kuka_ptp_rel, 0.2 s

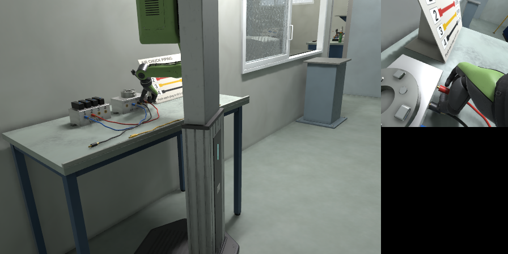R joints -13 28 103 -88 128, 359 -388 892, 37 11 -92, -38 -89 -26, 11, tips 18 28 106, 17 65 108, 7 44 74, -10 40 66. Torso joints 884. Base. Camera -478 1204 1343, 32 -89 -32, -95 -32 -4

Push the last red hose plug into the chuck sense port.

PTP_REL {A1 -0.08, A2 0.08, A3 0.17, A4 -0.06, A5 0.08}
GRIP(10.4)
SET_thumb({thumb_x -0.4, thumb_y 1.4, thumb_z 0.4})
